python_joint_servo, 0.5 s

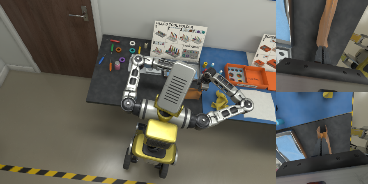R joints 100 61 -88 119 100 -96 -38, 373 -237 117, 0 1 -100, -99 -11 0, 2. L joints 102 5 -90 98 -78 90 8, 350 -59 117, 0 0 -100, -99 -11 0, 2. Torso joints 305. Base. Camera -487 112 1387, 49 6 -87, 22 -97 6
right.servo_j([1.746, 1.067, -1.539, 2.084, 1.739, -1.683, -0.655])
right.gripper.move(0.002)
left.servo_j([1.786, 0.095, -1.568, 1.703, -1.357, 1.564, 0.146])
left.gripper.move(0.002)
torso.move(0.305)
base.move(0.000, 0.000, 0.000)

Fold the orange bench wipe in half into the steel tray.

right.servo_j([1.867, 1.033, -1.500, 2.021, 1.857, -1.791, -0.659])
right.gripper.move(0.001)
left.servo_j([1.870, 0.087, -1.485, 1.644, -1.265, 1.658, 0.122])
left.gripper.move(0.000)
